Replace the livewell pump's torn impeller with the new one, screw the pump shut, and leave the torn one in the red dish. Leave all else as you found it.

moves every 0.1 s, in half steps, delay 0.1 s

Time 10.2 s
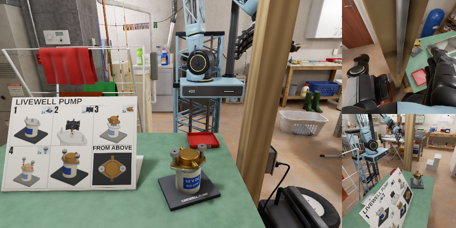C521 R586508438470550419407502536152t500407676i530590678m500590678r470590678e525404539

hold
B496500498
B485500493
B470500486
B457501479
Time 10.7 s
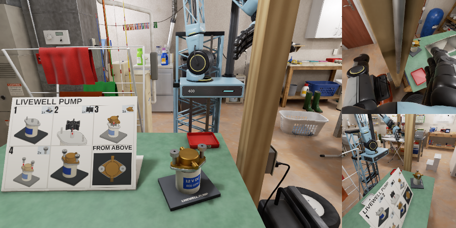C521 R584508442468550419407502538152t500407676i530590678m500590678r470590678e525404545

R500498504 B446501474
B440502472
B437502471
B439502472
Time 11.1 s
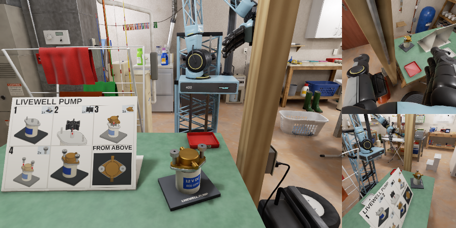C521 R577507463462550422411502545152t500407676i530590678m500590678r470590678e526404570

B444501476
B455501480
B468500485
B483500492
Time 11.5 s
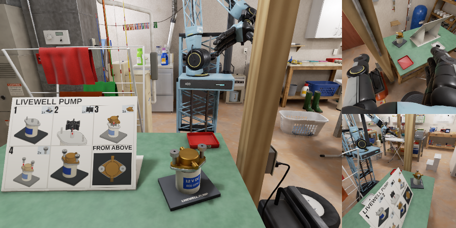C521 R574507480458549424413502550152t500407676i530590678m500590678r470590678e528405587

hold
hold
hold
hold
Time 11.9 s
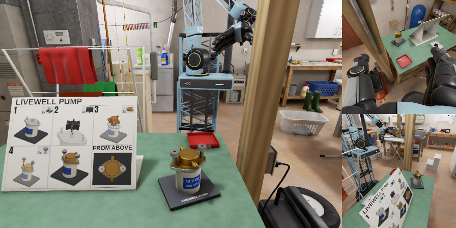C521 R573508481457550425414502550152t500407676i530590678m500590678r470590678e529404591

hold
hold
Ri500501500r500501500
Ri500508497r500508497
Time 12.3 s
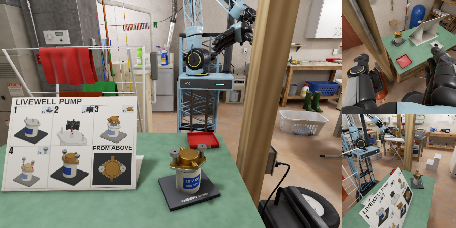C521 R573508481457550425414502550152t500407676i530591678m500590678r470591678e529404591

Ri500517491r500517491
Ri500528483r500528483
Ri500523485r500523485
Ri500516489r500516489
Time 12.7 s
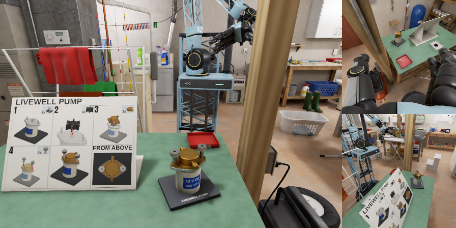C521 R573508481457550425414502550152t500407676i530617664m500590678r470617664e529404591

Ri500508493r500508493
hold
Ri500502498r500502498
R495500498501504497500t500503500m500498500
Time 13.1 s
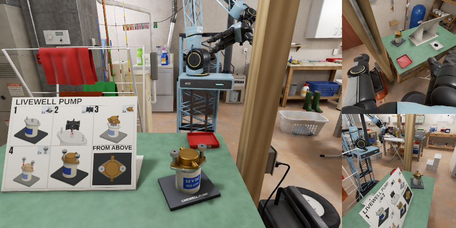C521 R573508481457550425414502550152t500407676i530621660m500590678r470621660e529404591

R482502496499512489500t500506500m500494500
R467506491497524479500t500509500m500491500
R449510487496536468500t500510500m500490500
R437510482495544462500t500510499m500490499
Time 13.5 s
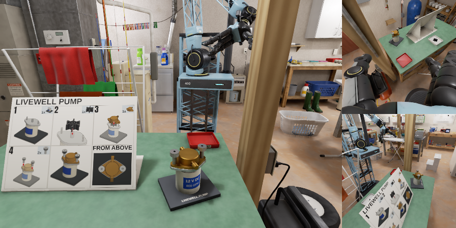C521 R567509480453555431424514563140t500417676i530622659m500580679r470622659e529405592

R434508480492550457500t500508499m500490499
R435506479487550457500t500507500m500490500
R442504478483550457500t500506500m500495500
R443502477479548459500t500507500m500495500
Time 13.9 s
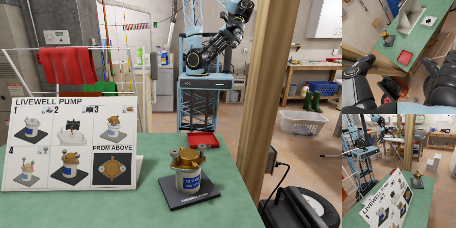C521 R554511476449565443458539582119t500426676i530622659m500569678r470622659e529405593

R445500476476548461500t500500501m500497500
R449498474474548462500t500508502i500500499m500479501r500500499
R453496474472548463500t500499499i500503497m500499500r500503497
R453496474469546465500t500502499e498500501
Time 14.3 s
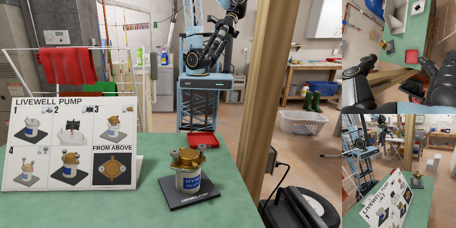C521 R543511470450570449502560580102t500431677i530620661m500556679r470620661e529405594

R453494474467546466500i500505496m500508499r500505496
R454494471464546465500t500502499i500505496m500504499r500505496
R458494471464546465500m500502500
R461496471465544467500i500501499r500501499
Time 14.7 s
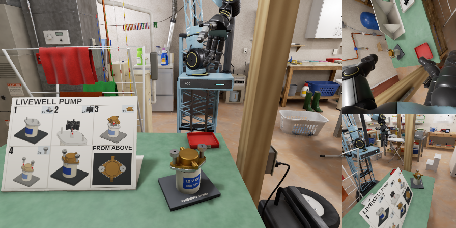C521 R535510465450570449538571560110t500431676i530624658m500565678r470624658e530405594

R460496470464544468500i500501499r500501499
R460496470463544466500
R465496469462544464500i500502498r500502498
R467496470463544466500
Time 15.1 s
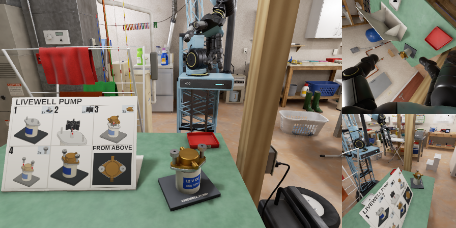C521 R526509458451569447572566519111t500432676i530623659m500566678r470623659e533404592

R469498469463544466500
R472500470462542464500
R473500469462542464500i500503497r500503497
R473502469463542463500
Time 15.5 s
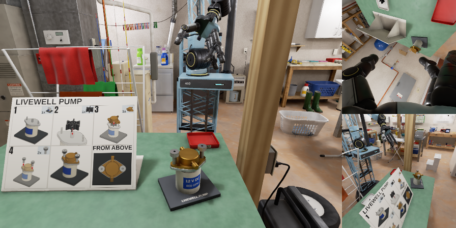C521 R520509452451567444586545478111t500432676i530623659m500566678r470623659e537404589

R479504466463540463500
R480506468464540461500
R482506469464540461500
R486506467466540460500
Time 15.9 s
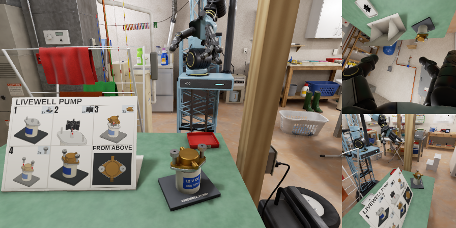C521 R516510445452566442583511445111t500432676i530622659m500566678r470622659e540403583

R489510465466540460500
R487510464468542459500
R488512463468542459500
R490512462468542456500
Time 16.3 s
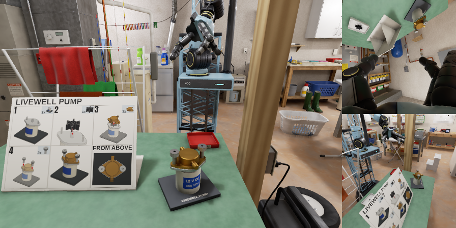C521 R514512438454566441564478426111t500432676i530622659m500566678r470622659e543403578

R490514462469542458500
R492512461471542457500
R493514458473542456500
R492516457473544456500
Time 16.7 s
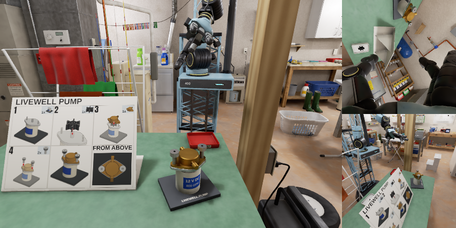C521 R512515429457568441522444420111t500432676i530622659m500566678r470622659e547404567

R493516456474544457500
R497516454477544458500e525510447
R496516452478544457500
R495516450478546457500
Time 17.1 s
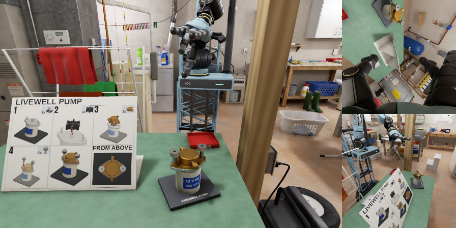C521 R511518421459571443483432429111t500432676i530622659m500566678r470622659e550405559

R494518448480546456500
R497518449482546455500
R499516445482546455500
R503516441483546454500
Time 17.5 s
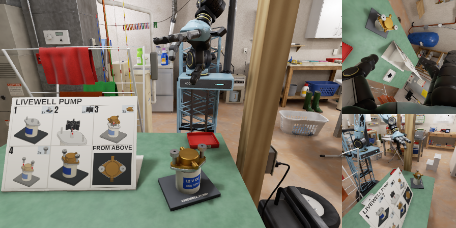C521 R510522410463576446441436451111t500432676i530622659m500566678r470622659e554409547

R507518439486546455500
R510518437487544452500
R517514433488542450500
R522508428489540449500
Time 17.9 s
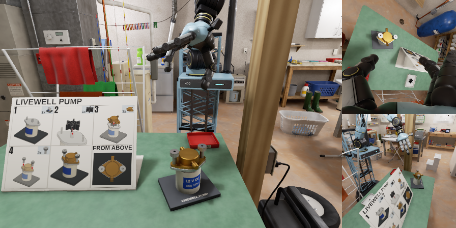C521 R513526396473583450409462486111t500432676i530622659m500566678r470622659e552414531

R527506425491536448500
R529504429493530451500
R523500443494522460500
R515498462494514473500
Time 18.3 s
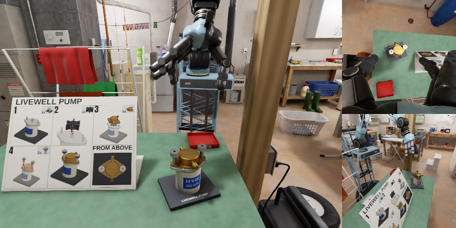C521 R518527383488586451401491508111t500432676i530622659m500566678r470622659e547419522

R509498483497506486500
hold
R500500500
hold
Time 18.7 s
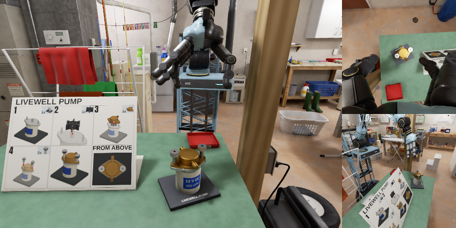C521 R520527379494587450401501513111t500432676i530622659m500566678r470622659e544421518

R500500496503500501500t500503500i500502498m500498500r500502498
R506502483509500500500t500505500m500495500
R511508471518500499500m500495500
R512528464528500496500i500503497m500495500r500503497
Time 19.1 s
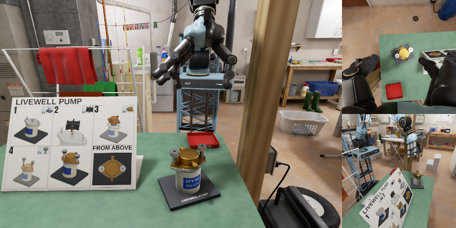C521 R521528376494589455401500513103t500435676i530621660m500562678r470621660e545424514

R510546469534500495500t500502500m500496500
R504566479536500496500t500502500
R501578490538500495500t500503500
R500580496538500495500i500503497m500494500r500503497
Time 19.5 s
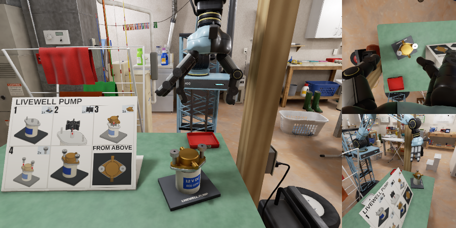C521 R522538373497597476401500513098t500437676i530621660m500559678r470621660e545434500

R497574495534500495500t500499500i500504496m500499500r500504496
R498558497526500497500t500501500i500505496m500501500r500505496
R499538498517500497500i500503497r500503497
R501516502t500502500i500504496r500504496
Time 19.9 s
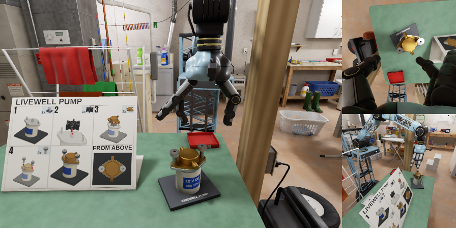C521 R522553372499600499401500513096t500438676i530623659m500558678r470623659e542452483

Ri500502498r500502498
R501500502500500500500
hold
R499502498502498499500t500502500m500497500
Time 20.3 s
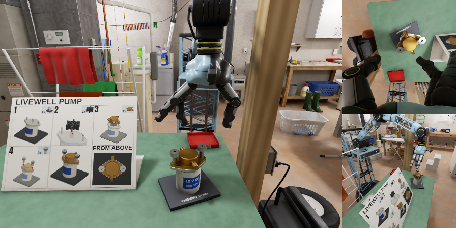C521 R522553372500600500401500514095t500439676i530625656m500558678r470625657e542453483

R497500499500488500500t500506500m500494500
R496502500500474500500t500509500m500491500
R496506500500462500500t500511500m500489500
R496510500500454500500t500509500m500489500
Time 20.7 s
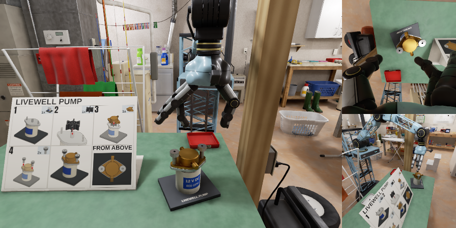C521 R522554372500600500400500501082t500445676i530625656m500551678r470625656e541453483

R498514501500450500500t500509500m500488500
R503512501500448500500t500510500m500488500
R500514500500448500500t500511500m500489500
R497514499500448500500t500512500m500495500
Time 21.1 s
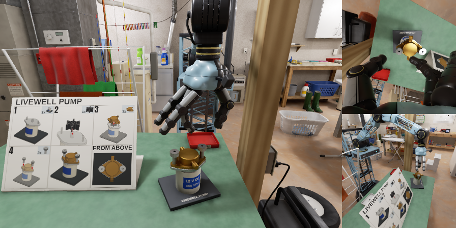C521 R522557372500600500408500461054t500458676i530625656m500535678r470625657e537454482

R500514500500446500500t500505500m500496500
R501514502500446500500t500505500
R501514502500448500500i500499501m500494499r500499501
R498514501500450500500t500501500m500499500
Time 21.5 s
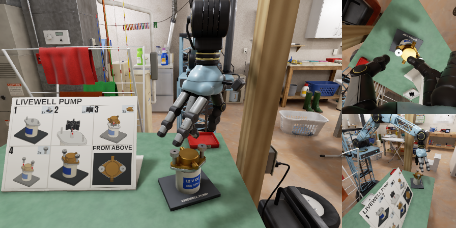C521 R522560372500600500429500429043t500465676i530625657m500531678r470625657e534455482

R500512500498450501500t500501500m500501500
R500516500498456501500t500501500
R500522500500472500500
R500524500500486500500r500501499
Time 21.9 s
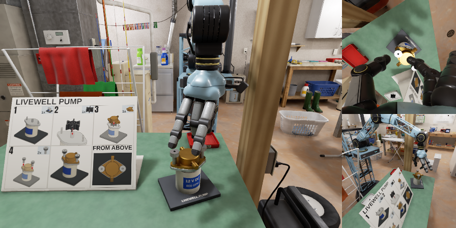C521 R522562372500600500452500412042t500466676i530624657m500531678r470624657e532455482

R500516500
R500504500
R498500501
hold
